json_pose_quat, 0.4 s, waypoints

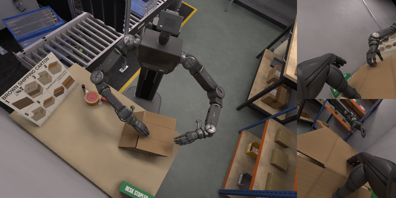R 538 28 910, 6 22 -97, 25 94 23, 81, tips 12 -10 103, 17 89 104, 3 91 105, -10 90 102, -23 87 86. L 552 263 990, 21 -66 -72, -54 54 -65, 81, tips 13 11 103, 17 -88 105, 3 -90 105, -11 -90 102, -24 -88 86. Base. Camera 899 -40 1972, -50 5 -87, -21 96 18
{"right": {"position": [0.538, 0.028, 0.910], "rotation": [0.017, 0.128, 0.985, 0.114], "gripper": 0.081, "thumb": [0.012, -0.010, 0.103], "index": [0.017, 0.089, 0.104], "middle": [0.003, 0.091, 0.105], "ring": [-0.010, 0.090, 0.102], "little": [-0.023, 0.087, 0.086]}, "left": {"position": [0.552, 0.263, 0.990], "rotation": [0.011, 0.304, -0.877, 0.372], "gripper": 0.081, "thumb": [0.013, 0.011, 0.103], "index": [0.017, -0.088, 0.105], "middle": [0.003, -0.090, 0.105], "ring": [-0.011, -0.090, 0.102], "little": [-0.024, -0.088, 0.086]}, "base": [0.000, 0.000, 0.000]}

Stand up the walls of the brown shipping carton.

{"right": {"position": [0.538, 0.007, 0.936], "rotation": [0.024, 0.127, 0.980, 0.153], "thumb": [0.013, -0.009, 0.104], "index": [0.017, 0.089, 0.105], "middle": [0.003, 0.090, 0.106], "little": [-0.024, 0.088, 0.086]}, "left": {"position": [0.540, 0.260, 0.989], "rotation": [-0.033, 0.182, -0.911, 0.370], "gripper": 0.080, "thumb": [0.013, 0.011, 0.104], "index": [0.017, -0.089, 0.104], "middle": [0.003, -0.089, 0.105]}}
